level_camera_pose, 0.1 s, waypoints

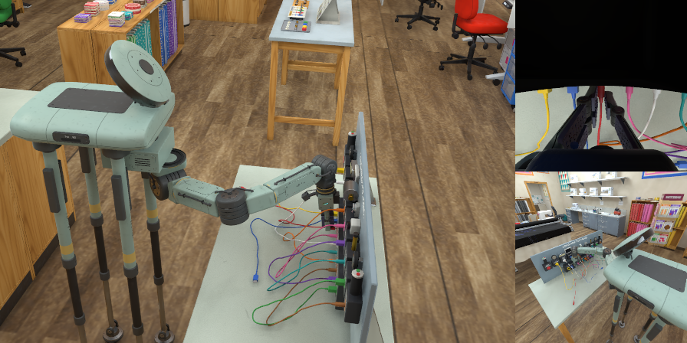R 296 1176 1595, 15 99 -2, -13 0 -99, 11. Base. Camera 1259, 2 52 86, 100 -3 0
R574794649515599498487500401011 B500500500

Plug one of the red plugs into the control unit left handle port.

R577794648516599498487500401000 B501500500
